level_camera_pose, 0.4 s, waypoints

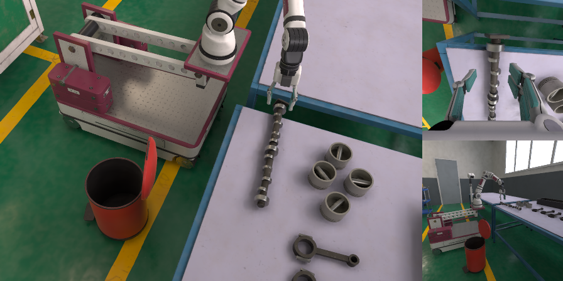R 335 1017 918, 3 99 -15, 97 -6 -22, 65. Camera 1807, 7 81 58, 100 -9 0
R584754479503599485597494478065

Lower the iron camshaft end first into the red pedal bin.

R587754480503599485597494478065
